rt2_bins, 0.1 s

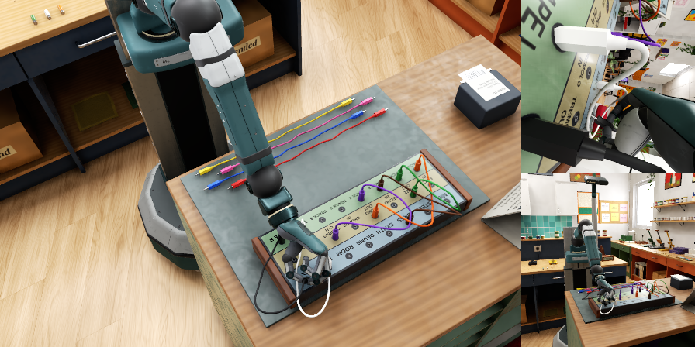R 820 53 85, 67 -46 -58, 63 77 11, 0, tips 16 36 106, 18 57 108, 7 45 62. Base. Camera 1245 -135 1147, -56 16 -81, 38 92 -7

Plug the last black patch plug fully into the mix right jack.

0 125 130 128 131 132 127 255 128 128 128 128 128 128 128 128 128 128 128 128
